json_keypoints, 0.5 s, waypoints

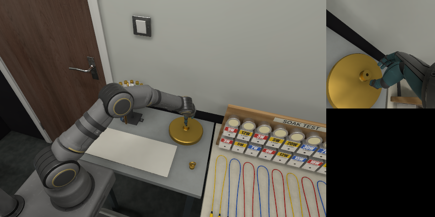R 559 -315 98, -1 1 -100, 97 -25 -1, 44, tips 12 11 105, 20 67 105, 5 68 106. Base. Camera -151 -391 847, 69 21 -69, 30 -95 1
{"arm": {"points": [559.7, -316.3, 218.4, 528.0, -307.3, 98.6, 589.9, -323.5, 98.1], "thumb": [12.5, 11.0, 104.5], "index": [19.8, 67.4, 105.1], "middle": [5.2, 67.5, 105.6]}, "base": [0.0, 0.0, 0.000]}

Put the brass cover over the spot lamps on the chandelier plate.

{"arm": {"points": [560.9, -307.3, 164.9, 529.5, -299.1, 44.9, 591.4, -315.9, 44.8], "thumb": [12.6, 10.7, 104.5], "index": [19.7, 66.9, 105.1], "middle": [5.2, 67.6, 105.5]}, "base": [-0.2, 0.0, 0.000]}
